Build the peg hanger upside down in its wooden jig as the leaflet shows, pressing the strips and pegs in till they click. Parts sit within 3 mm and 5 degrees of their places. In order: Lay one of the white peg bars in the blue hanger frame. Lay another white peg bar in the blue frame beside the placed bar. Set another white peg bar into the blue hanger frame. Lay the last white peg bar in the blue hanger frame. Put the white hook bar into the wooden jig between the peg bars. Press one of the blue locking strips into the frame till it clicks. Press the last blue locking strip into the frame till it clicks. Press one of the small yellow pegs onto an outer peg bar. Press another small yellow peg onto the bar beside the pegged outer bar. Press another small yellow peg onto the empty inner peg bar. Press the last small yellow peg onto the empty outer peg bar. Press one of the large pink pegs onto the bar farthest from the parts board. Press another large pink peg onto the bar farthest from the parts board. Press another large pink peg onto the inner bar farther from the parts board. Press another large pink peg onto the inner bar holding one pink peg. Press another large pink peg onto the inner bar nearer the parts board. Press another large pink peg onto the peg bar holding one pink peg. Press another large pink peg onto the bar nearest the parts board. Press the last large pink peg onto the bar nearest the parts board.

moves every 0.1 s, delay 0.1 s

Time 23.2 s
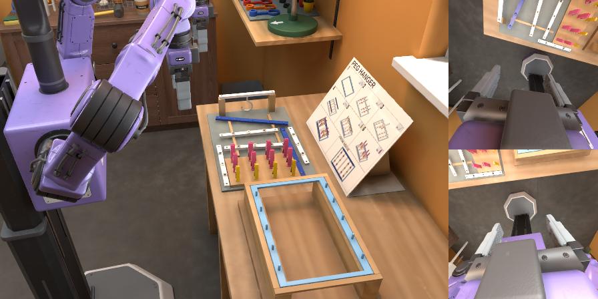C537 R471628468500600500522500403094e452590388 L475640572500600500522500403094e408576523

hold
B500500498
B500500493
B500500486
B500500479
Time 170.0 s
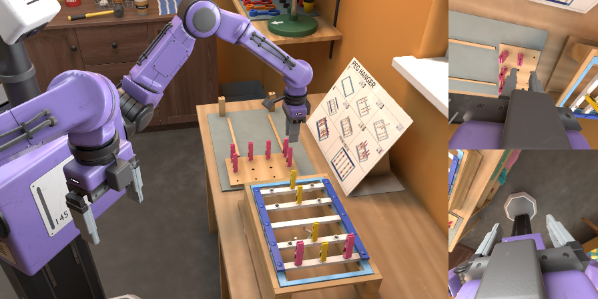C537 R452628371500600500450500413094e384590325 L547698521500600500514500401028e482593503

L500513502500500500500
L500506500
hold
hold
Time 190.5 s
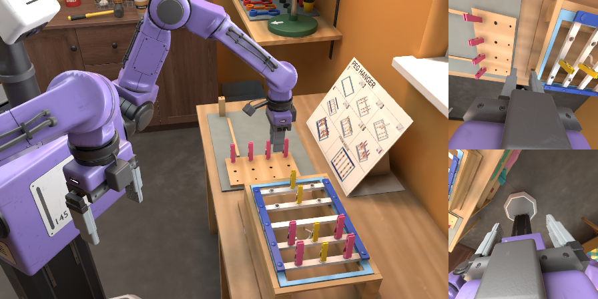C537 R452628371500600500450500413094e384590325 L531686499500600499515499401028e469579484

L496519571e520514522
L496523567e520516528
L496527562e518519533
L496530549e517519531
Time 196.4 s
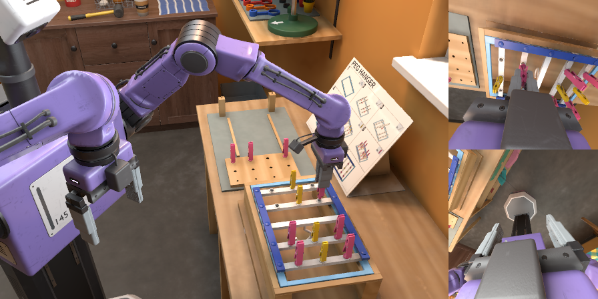C537 R452628371500600500450500413094e384590325 L558687456500600500515500401013e483593458

L500511500
L500511500
L500512500
L500512500
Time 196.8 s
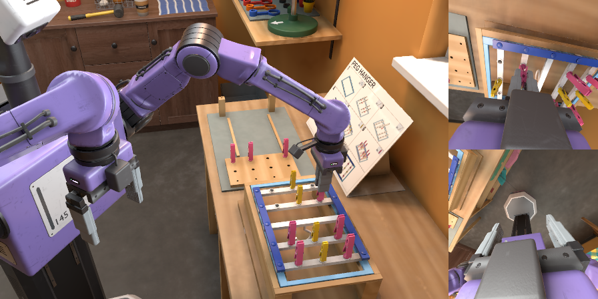C537 R452628371500600500450500413094e384590325 L558691456500600501515501401013e485595458

L500515500
L500517500
L500518501
hold
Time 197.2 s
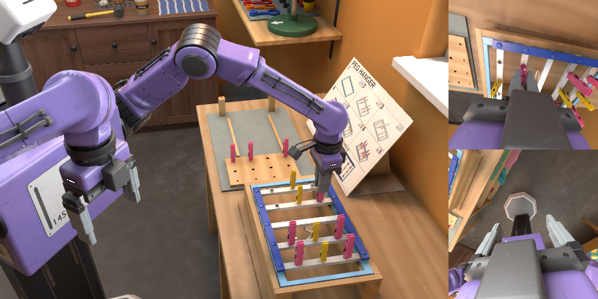C537 R451628371501600500450500413094e384590325 L558691456502600501515501401013e485595458

L500516500
L500509500
L500501500
L500500500
hold
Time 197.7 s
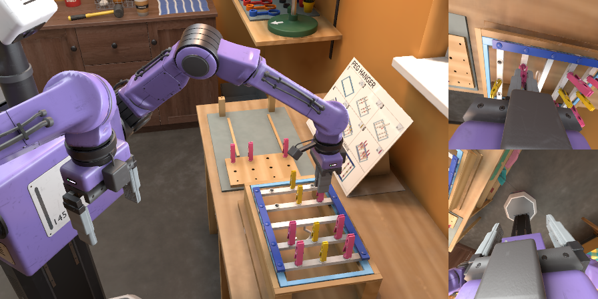C537 R451628371500600500450500413094e384590325 L558691456501600501515500401013e485595458

hold
hold
L500499500
hold
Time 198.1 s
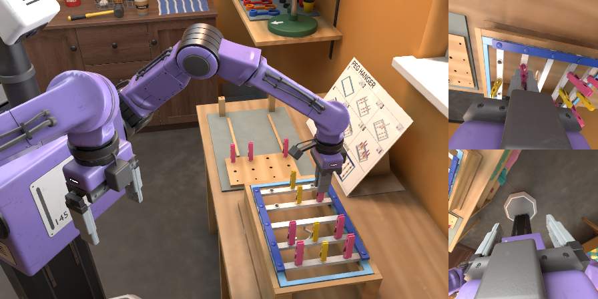C537 R452628371500600500450500413094e384590325 L558691456500600501515501401013e485595458

L500499500500500500515
hold
L500500500
hold
L500499500
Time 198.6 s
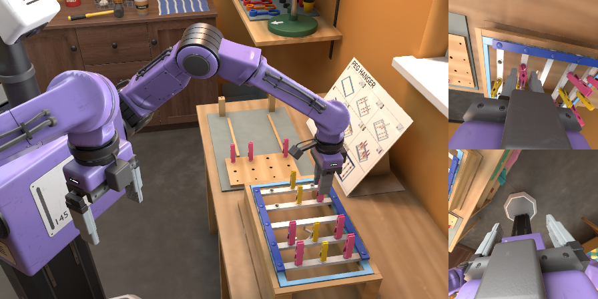C537 R452628371500600500450500413094e384590325 L558691456500600501515501401028e485595458

L500494500
L499485501
L497473504
L494465510
L485467524
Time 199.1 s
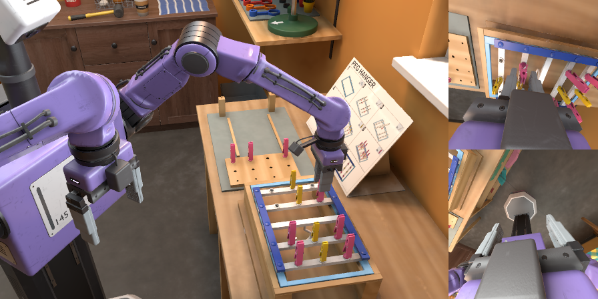C537 R452628371500600500450500413094e384590325 L558687456500600501515501401028e483593458

L476476539
L469491552
L464503560e481480523
L462512563e484484524
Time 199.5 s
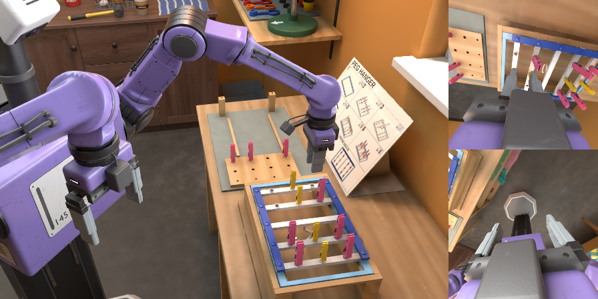C537 R452628371500600500450500413094e384590325 L552679466501600501515500401028e477586464

L461516564e486487526
L461518563e488489528
L460519563e490492530
L460519563500501500500e491493532
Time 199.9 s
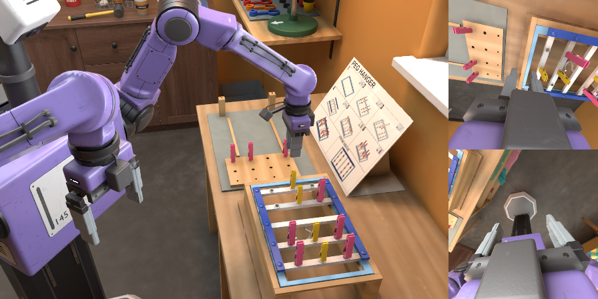C537 R452628371500600500450500413094e384590325 L539684489501600500515500401028e471581475

L460519564e493496531
L461519563e497499526
L461520563e502503520
L463522560e507506518
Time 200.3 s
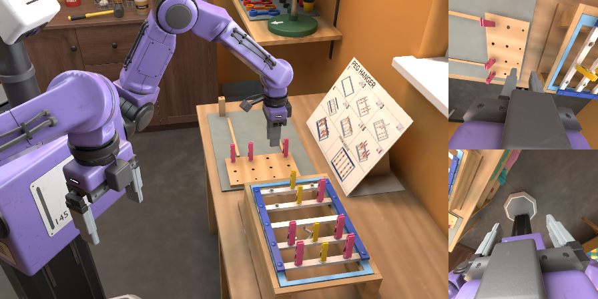C537 R452628371500600500450500413094e384590325 L529689507501600500514499401028e470579482

L466525556e513509517
L472527546e515511518
L479528536
L486525522
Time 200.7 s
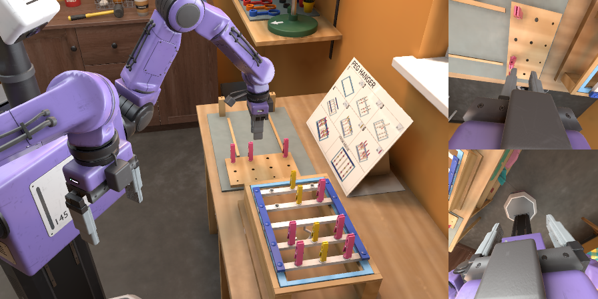C537 R452628371500600500450500413094e384590325 L518698527501600499514499401028e474583490

L493519512
L497511504
L499505501
hold
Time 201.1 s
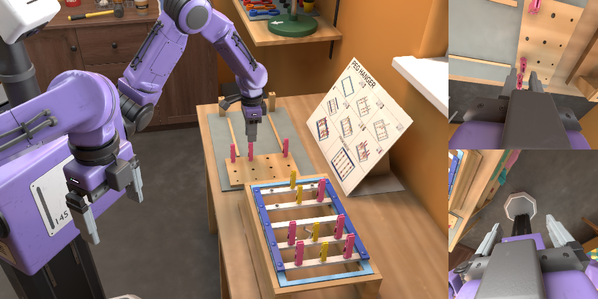C537 R452628371500600500450500413094e384590325 L515704531501600500514500401028e476585493

hold
hold
L500505500
L500510500
L500518500
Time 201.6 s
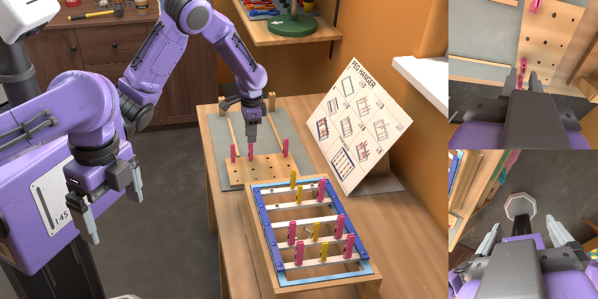C537 R452628371500600500450500413094e384590325 L515704531501600500514500401028e476585493

L500523500
L500525500
L500523500
L500518500
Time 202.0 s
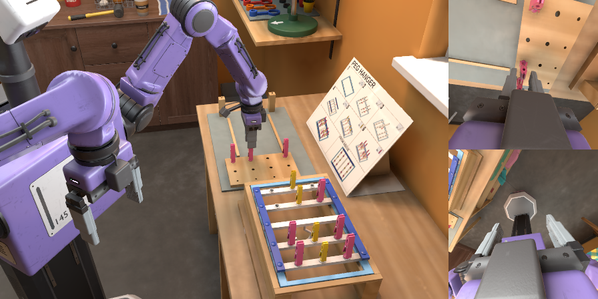C537 R452628371500600500450500413094e384590325 L515711531500600500514500401028e479588496

L500512499
hold
hold
hold
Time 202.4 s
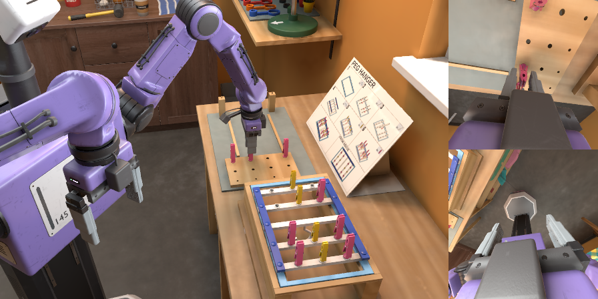C537 R452628371500600500450500413094e384590325 L515715531501600500514500401028e482590498

L500500500500500500472
hold
hold
hold
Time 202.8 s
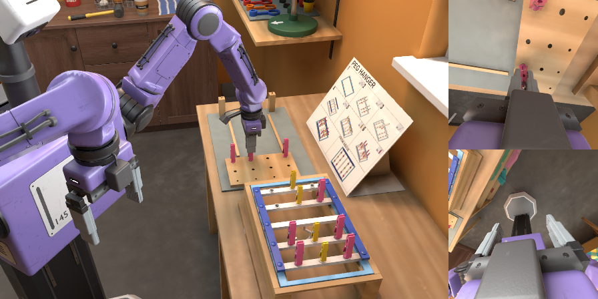C537 R452628371500600500450500413094e384590325 L515715531501600500514500401013e482590498

L499499500
L499494500
L500487499
L501477492
L503468483
L506463468
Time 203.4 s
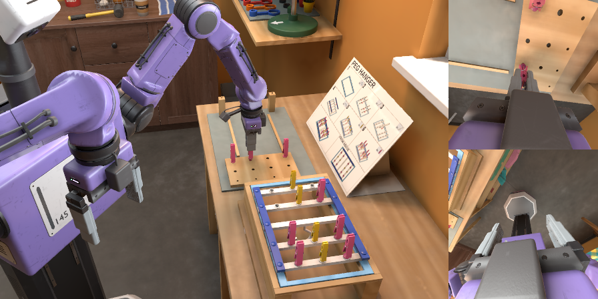C537 R452628371500600500450500413094e384590325 L515712530501600500514500401013e480589496

L509462455
L511465444
L512468439
L512471436499500501500
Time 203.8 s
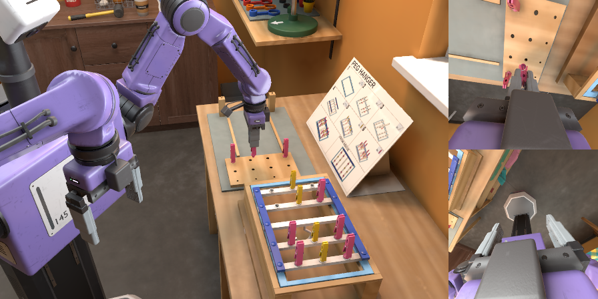C537 R452628371500600500450500413094e384590325 L518701518501600501514501401013e474582484

L513473435
L513475434e480495456
L513476434
L513477433
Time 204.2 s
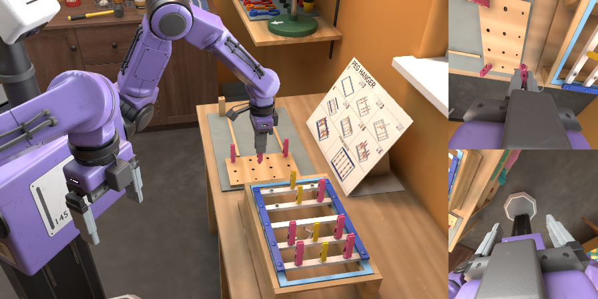C537 R452628371500600500450500413094e384590325 L521692498500600501514501401013e467579470

L513477432
L513479432499499500500
L513481432
L513487434
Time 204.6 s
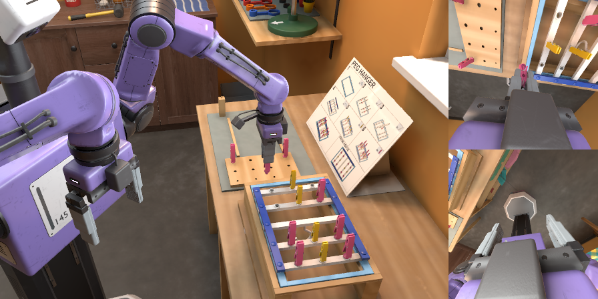C537 R452628371500600500450500413094e384590325 L525684477500600501515501401013e461579458

L512493438
L510504449
L508512462e508507493
L505516477e511505499
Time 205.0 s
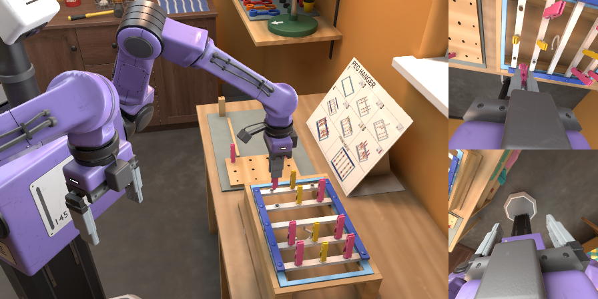C537 R452628371500600500450500413094e384590325 L528682458500600501515501401013e458581450

L503515488
hold
hold
hold
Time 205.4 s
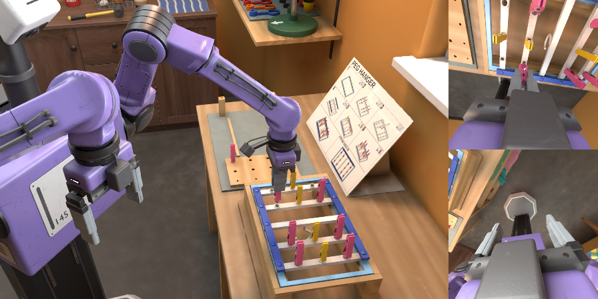C537 R452628371500600500450500413094e384590325 L529686452500600500515500401013e461582450

hold
hold
L501502500
L501503500
L501506500
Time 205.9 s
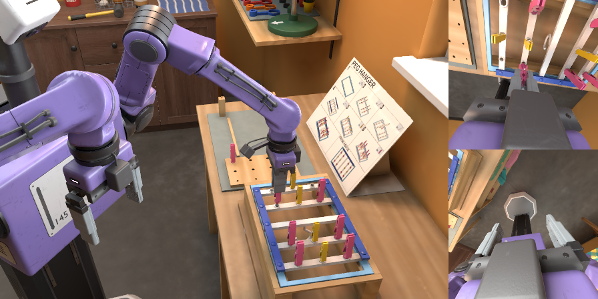C537 R452628371500600500450500413094e384590325 L529687452500600500515500401013e461582450

L501509500
L500511500
L500512500
L500512500
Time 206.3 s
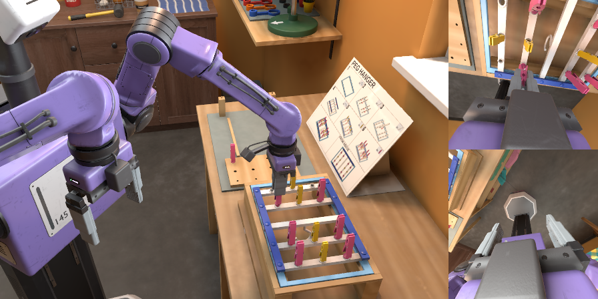C537 R452628371500600500450500413094e384590325 L530690452500600500515500401013e463583450

L500512500
L500515500
L500518500
L500520500
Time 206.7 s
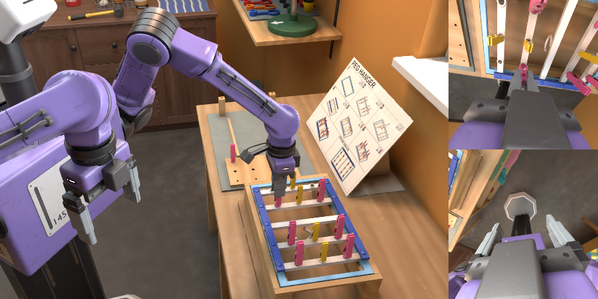C537 R451628371501600500450500413094e384590325 L529690452501600500515500401013e464584449

L501521501
hold
L501519501
L501512501
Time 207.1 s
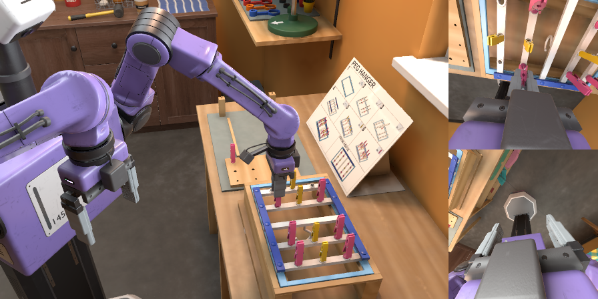C537 R450628371501600500450501413094e384590325 L529691452502600500515500401013e464584450

L501505501
L500503501
hold
L500503500
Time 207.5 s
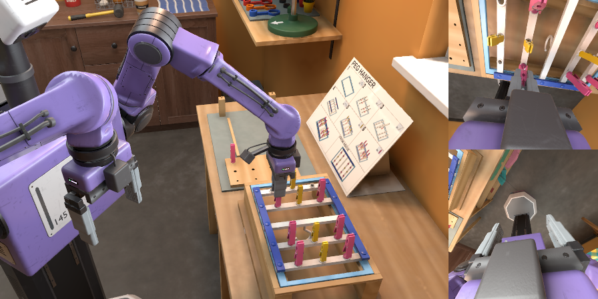C537 R452628371500600500450500413094e384590325 L529691452501600500515500401013e464584450

hold
hold
L501500500500500500500
hold
hold
hold
L500500500
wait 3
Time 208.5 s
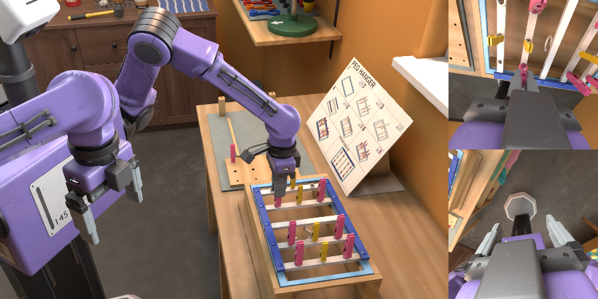C537 R452628371500600500450500413094e384590325 L529690452501600500515500401013e463583450

L500500500500500500515
hold
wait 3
L500497500
L500492501500500501500
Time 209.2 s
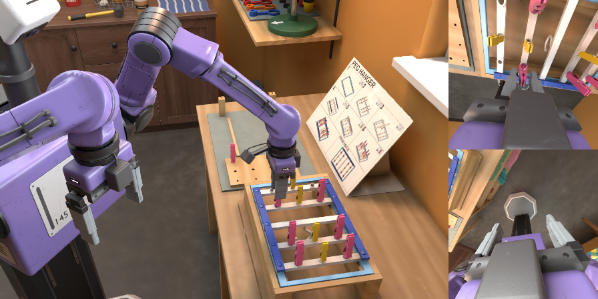C537 R452628371500600500450500413094e384590325 L530690452501600500515500401028e463583450

L500481503
L501469507
L503466520
L506472537
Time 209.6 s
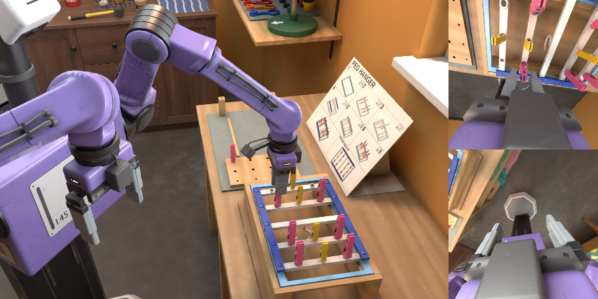C537 R452628371500600500450500413094e384590325 L530686452500600500515500401028e461582451

L508485554
L510499565
L511510571e523501530
L511515573
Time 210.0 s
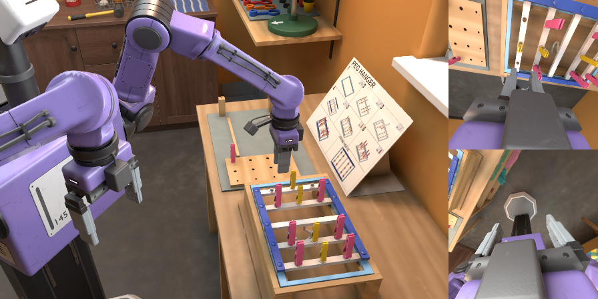C537 R452628371500600500450500413094e384590325 L532679466500600500515500401028e462579458

L511518573501501500500
L511518573
L511520574
L512520574
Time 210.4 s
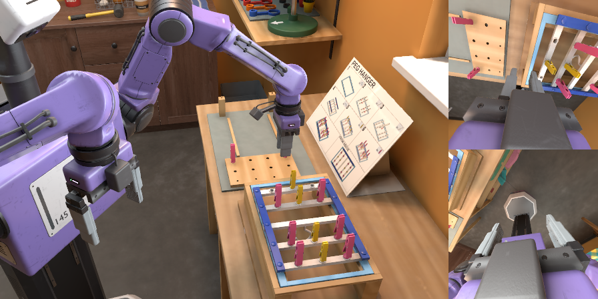C537 R452628371500600500450500413094e384590325 L536684489499600499515500401028e471581469

L512520574
L512520574
L511522571
L510524568
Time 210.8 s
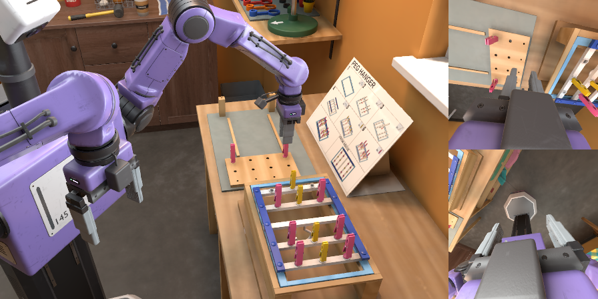C537 R452628371500600500450500413094e384590325 L541690512499600499514499401028e480586483

L509527558
L507529546
L505527530
L503522517
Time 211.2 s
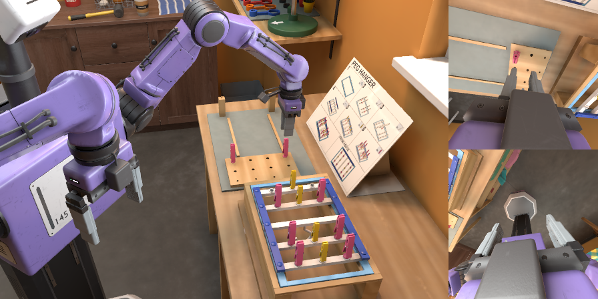C537 R452628371500600500450500413094e384590325 L544699532499600500514500401028e487596497

L502514507
hold
L500503500500501499500
hold
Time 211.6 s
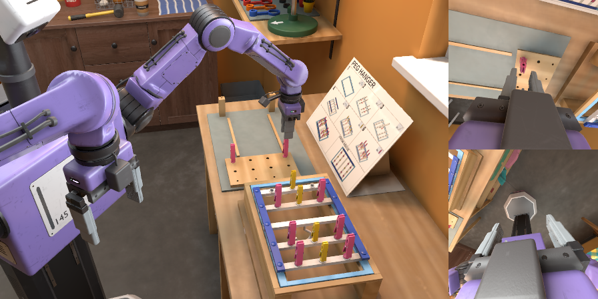C537 R452628371500600500450500413094e384590325 L545704535499600500514500401028e489598499

hold
hold
L500501500
L500504500
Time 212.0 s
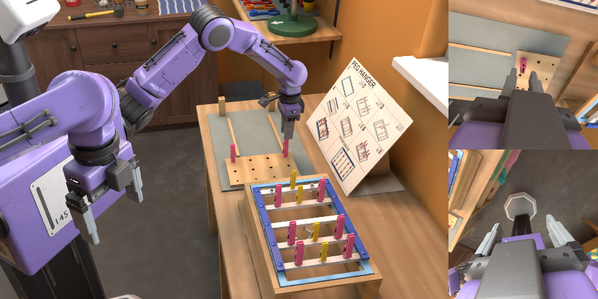C537 R452628371500600500450500413094e384590325 L545704535500600500514500401028e489598499

L500509500
L500517501
L500523501e510513501
L500525501e510514501
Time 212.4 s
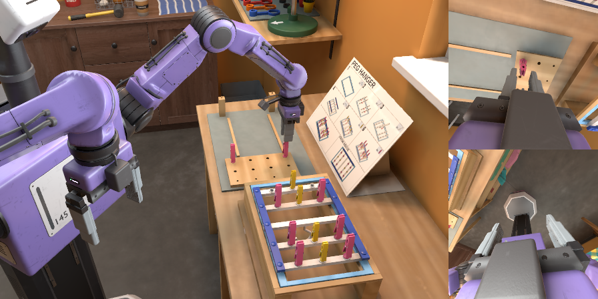C537 R452628371500600500450500413094e384590325 L545707535500600500513500401028e490599500

L500523500500499500500
L500518500
L500512500
L499507500
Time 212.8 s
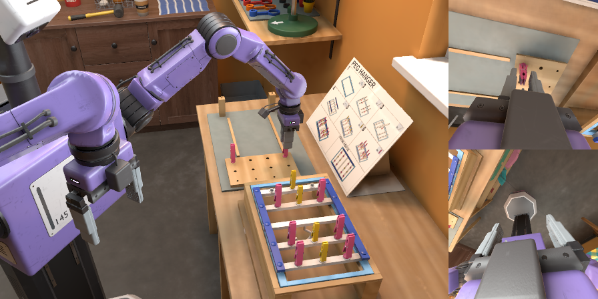C537 R452628371500600500450500413094e384590325 L545714535500600500514500401028e493603500

hold
hold
L500500500500500500472
hold
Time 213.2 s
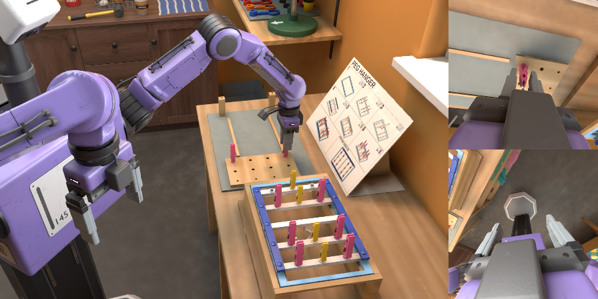C537 R452628371500600500450500413094e384590325 L545716535500600500514500401028e493604500

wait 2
L500499500
L500493500
L500486498
L502477489
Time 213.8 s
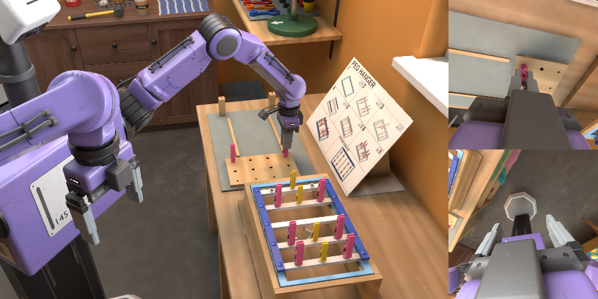C537 R452628371500600500450500413094e384590325 L545715535500600500514500401013e493604500

L504470476
L507466460
L510464447
L511465439
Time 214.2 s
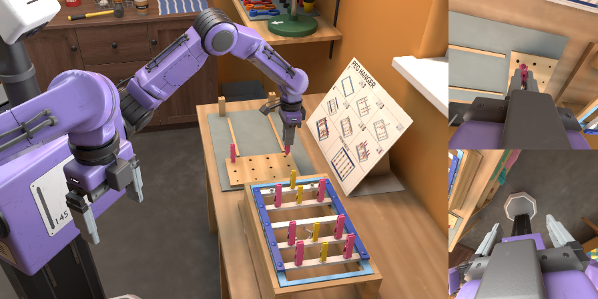C537 R452628371500600500450500413094e384590325 L546707530500600500514500401013e490599495

L512466435
L512468434
L512469433
L512470432
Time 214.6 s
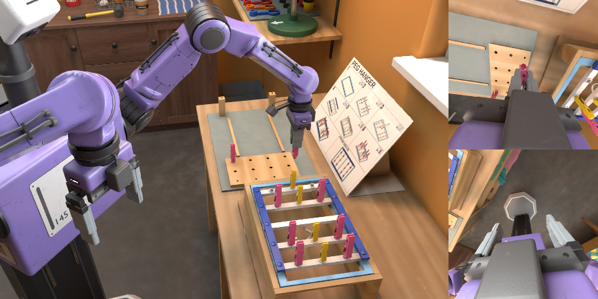C537 R452628371500600500450500413094e384590325 L550695507500600500514500401013e486591480

L512472432500499500500
L512475433
L512479436
L510488444
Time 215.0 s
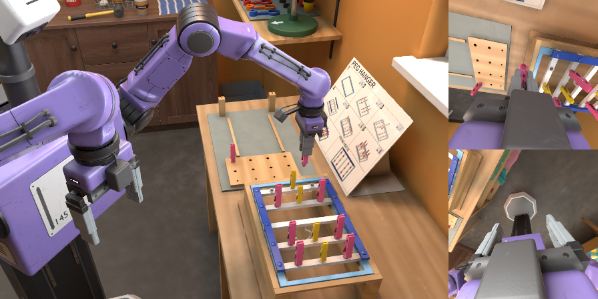C537 R452628371500600500450500413094e384590325 L553687489500600501515501401013e483589471

L508497454
L505505470
L503509484
L502508493
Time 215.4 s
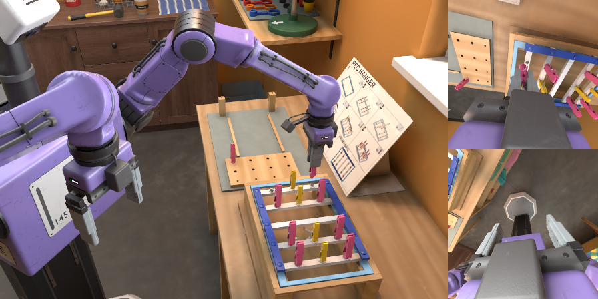C537 R452628371500600500450500413094e384590325 L555685473500600501515501401013e482590464

hold
hold
hold
hold
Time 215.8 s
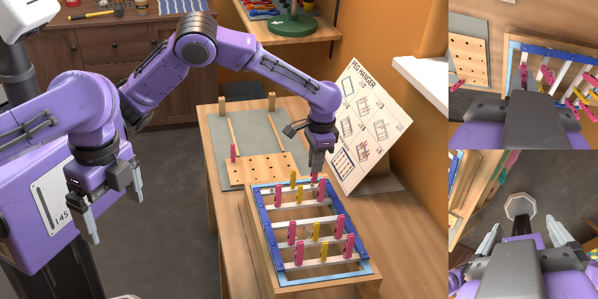C537 R452628371500600500450500413094e384590325 L556687471500600500515500401013e483591463

L500501501
L500503501
L500506501
L500509500
L500511500e504505496
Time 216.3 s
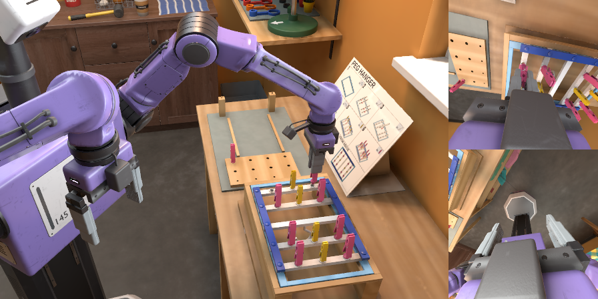C537 R452628371500600500450500413094e384590325 L556688471500600500515500401013e483591463

L500512500
L499512500
L499512500
L500513500
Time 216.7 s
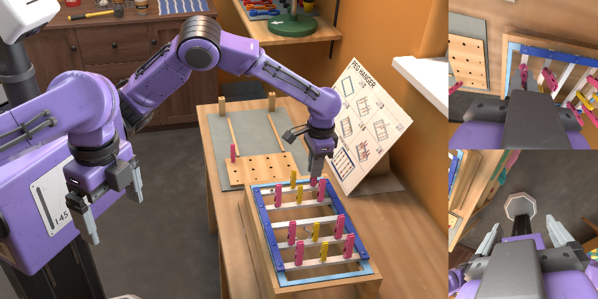C537 R452628371500600500450500413094e384590325 L556691471500600500515500401013e484592462

L500516500
L500518501
L500518501
hold
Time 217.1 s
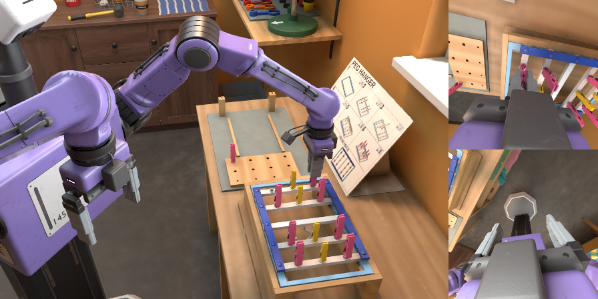C537 R451628371501600500450500413094e384590325 L556691471501600500515500401013e485593462

L500517501
L500510501
L500502501
L500501501
hold
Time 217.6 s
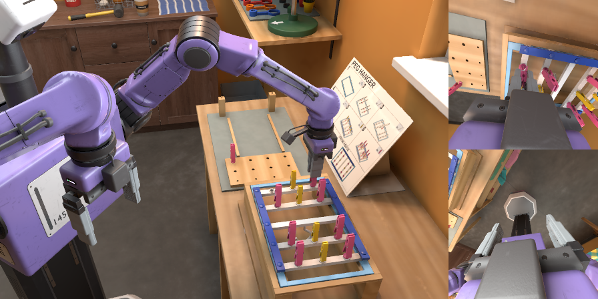C537 R451628371500600500450500413094e384590325 L556691471501600500515500401013e485593462

hold
hold
L500500500
hold
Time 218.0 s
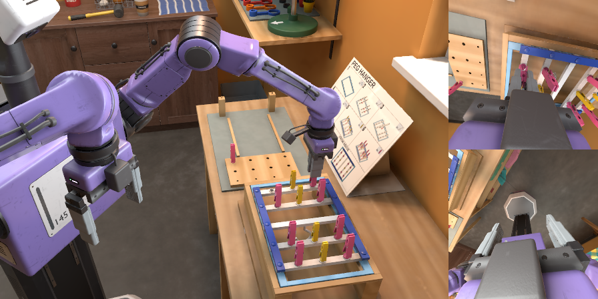C537 R452628371500600500450500413094e384590325 L556691471500600500515500401013e484593463

L500500500500500500515
hold
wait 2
L500499500
L500494500
